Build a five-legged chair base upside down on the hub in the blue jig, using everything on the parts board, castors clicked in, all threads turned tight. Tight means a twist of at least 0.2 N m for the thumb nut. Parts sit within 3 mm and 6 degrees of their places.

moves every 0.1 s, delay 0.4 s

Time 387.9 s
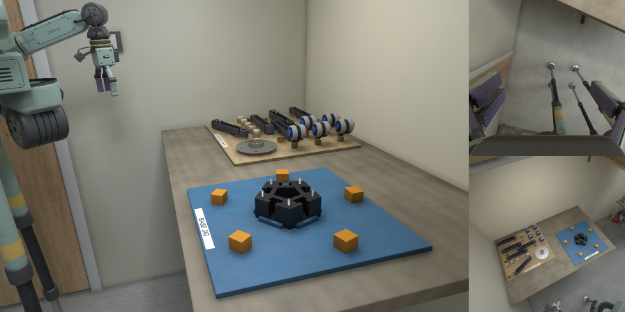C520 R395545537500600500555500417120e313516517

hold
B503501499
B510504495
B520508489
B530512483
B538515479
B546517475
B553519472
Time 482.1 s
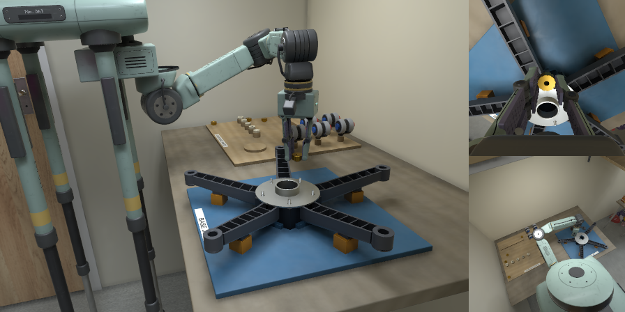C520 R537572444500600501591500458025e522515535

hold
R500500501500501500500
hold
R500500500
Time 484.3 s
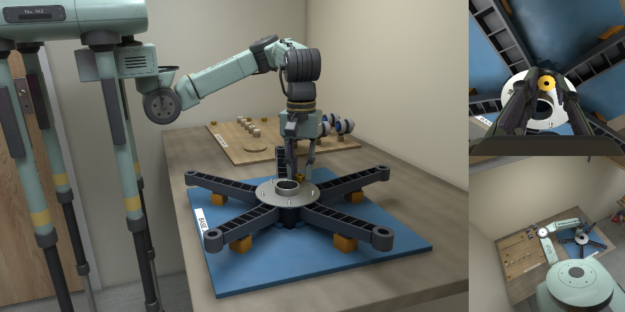C520 R537581437500600500590500456025e526519526

R500500500500554500500
R500500500500553500500e504513498
R500500500500554500500
R500500500500554500500e503511498
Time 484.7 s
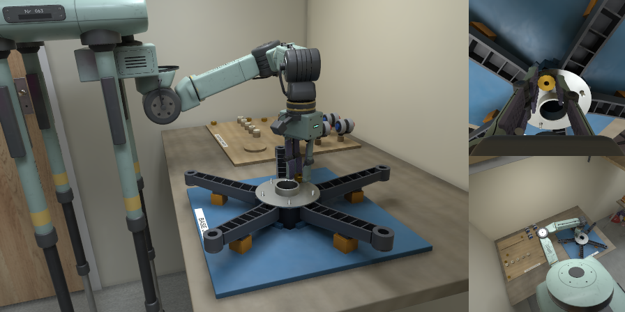C520 R537581436500600500555500416025e528524526

R500500500500554500500
R500500500500552500500e502509499
R500500500500553500500
R500500500500555500500e502510499
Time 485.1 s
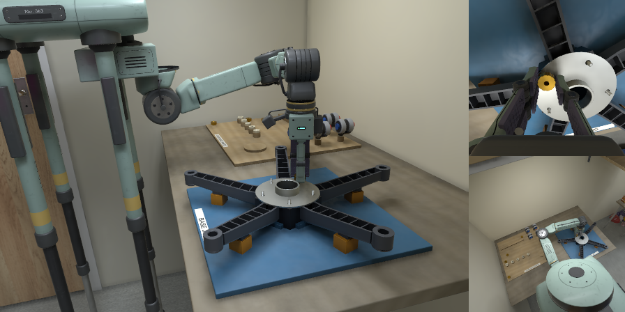C520 R537581436500600500476500403025e530530526

R500500500500553500500
R500500500500553500500e500499499
R500500500500553500500e498491502
R500500500500554500500
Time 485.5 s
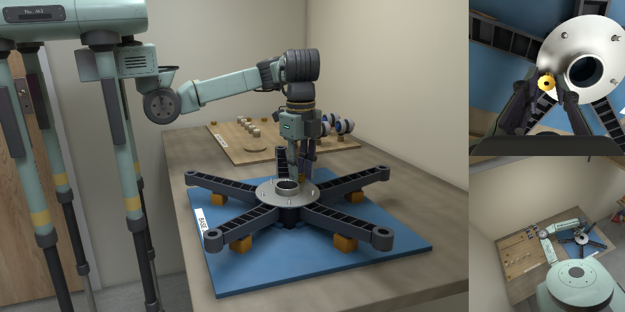C520 R537581437500600500413500451025e531535526

R500500500500554500500e501505499
R500500500500554500500e499496502
R500500500500550500500e498491503
R500500500500530500500
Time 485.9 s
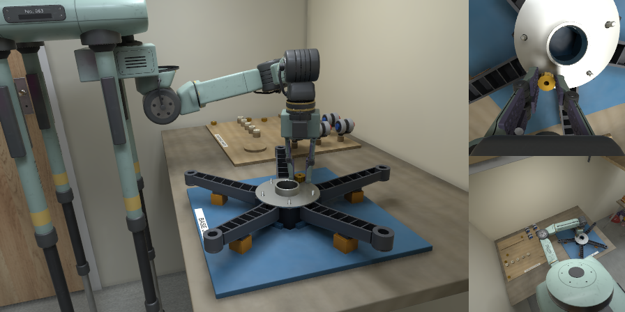C520 R537581437500600500404500529025e531536526

R500500500500511500500
hold
hold
R500500500500488500510
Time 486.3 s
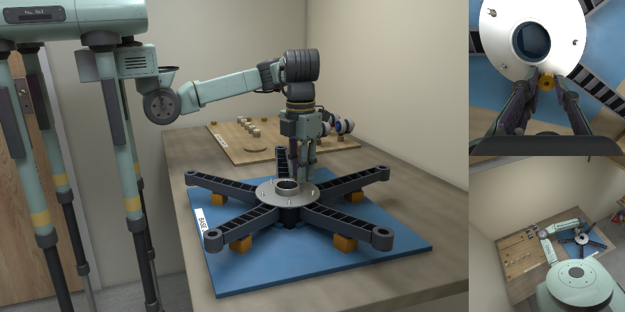C520 R537581437500600500454500589025e531535526

R500500500500475500506
R500500500500463500500e498491501
R500500500500454500500
R500499500500450500500e497487502
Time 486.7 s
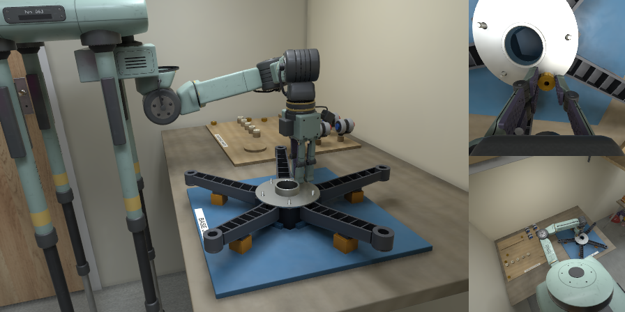C520 R537581437500600500463500593025e531535526

R500500500500448500500
R500500500500449500500e497488500
R500500500500449500500
R500500500500449500500e496486501
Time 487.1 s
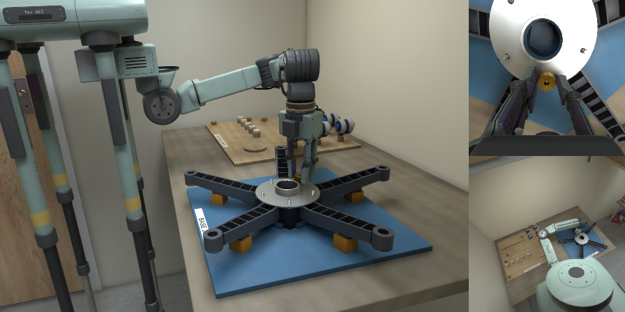C520 R537581437500600500422500562031e530532526

R500500500500449500500
R500500500500449500500e495485501
R500500500499450500500e498495501
R500499500500449500500e500501501
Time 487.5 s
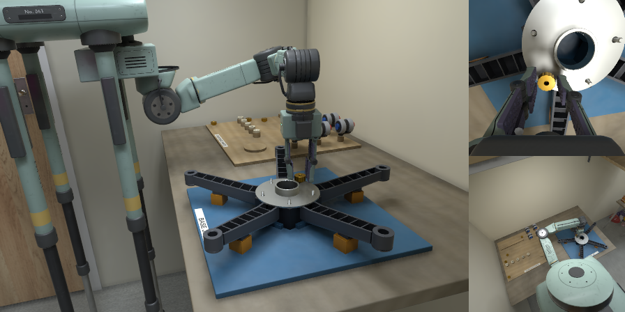C520 R537581437500600500401500489031e529527526

R500500500500450500500
R500500500500448500500e500500500
R500500500500448500500e501503501
R500500500500449500500
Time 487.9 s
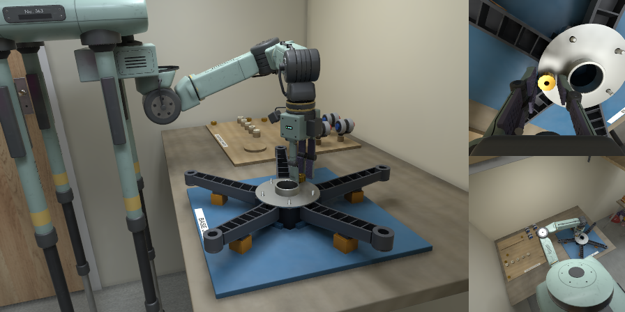C520 R537581437500600500437500422031e527522527

R500500500500450500500e500499500
R500500500500449500500e501503501
R500500500500449500500
R500500500500450500500e496489499
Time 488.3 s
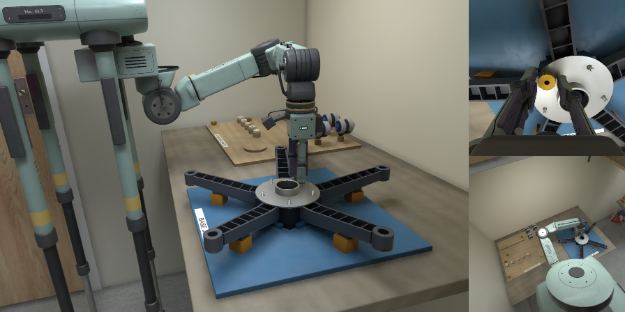C520 R537581437500600500509500400031e527522527

R500500500500453500500
R500500500500471500500
hold
hold
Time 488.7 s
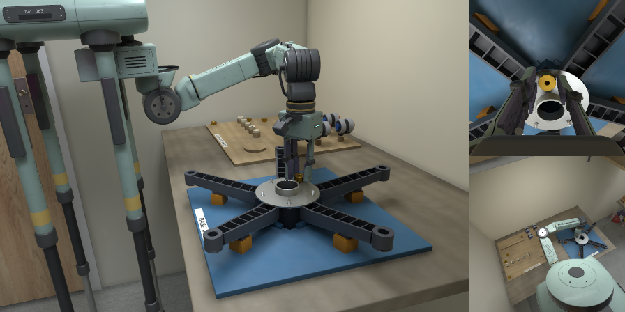C520 R537581437500600500576500435031e527521526

hold
R500500500500504500490
R500500500500511500500
R500500500500528500500e502505501
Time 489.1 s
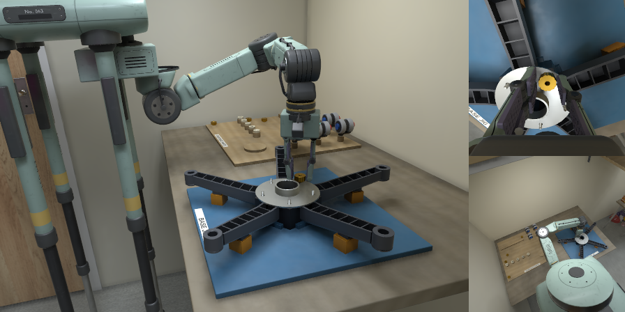C520 R536582437500600500597500475031e526518526

R500500500500544500500
R499500500500551500500
R499500500500554500500e504513500
R499500500500553500500
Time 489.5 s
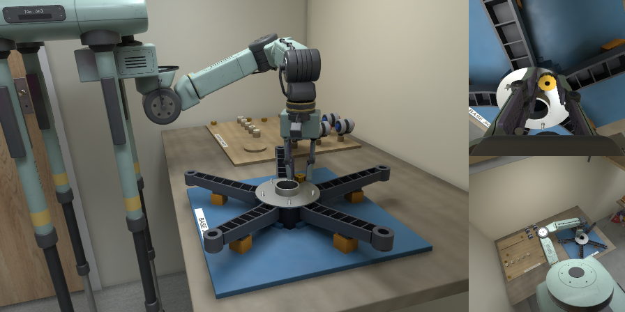C520 R537581437500600500595500468027e526519526

R499500500500552500500
R499500500500552501500e504514500
R499500500500552501500
R499500501500552500500e503512498
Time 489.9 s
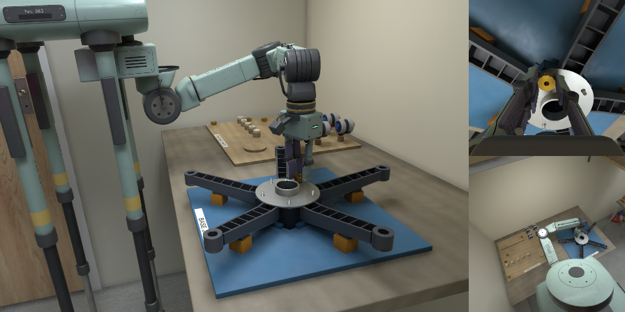C520 R537581437500600500549500413025e528524526

R499499501500552500500
R500499501500554500500e502510499
R500499500500553500500
R500499500500552500500e502508498
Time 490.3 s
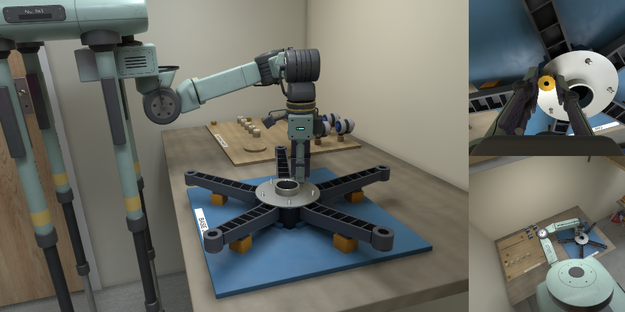C520 R537582436500600500472500404025e530530526

R500499500500553500500
R500499500500552500500e500499499
R500499500500553500500e498490501
R500499500500553500500
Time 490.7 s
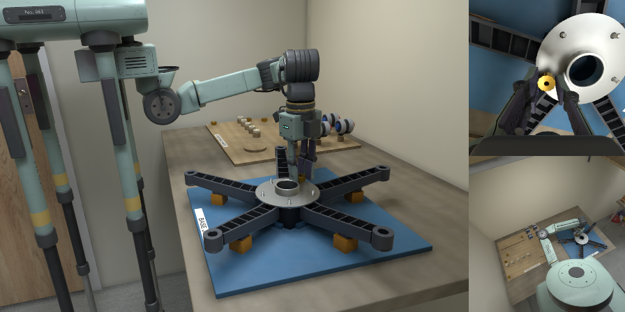C520 R537582437500600500411500454025e531535526

R500499500500552500500e501506499
R500499500500553500500e501504498
R500499500500548500500e499493500
R500499500500531500500
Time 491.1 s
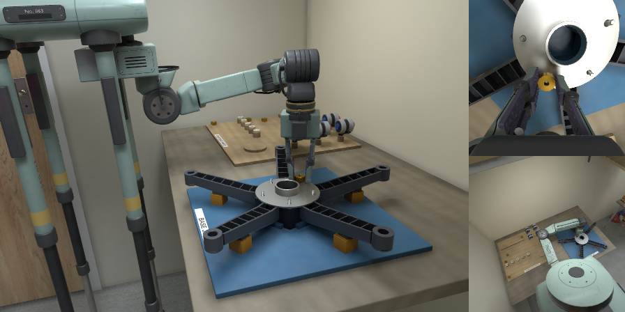C520 R537582437500600500405500532025e531535526

R500499500500511500500e499495500
hold
hold
hold
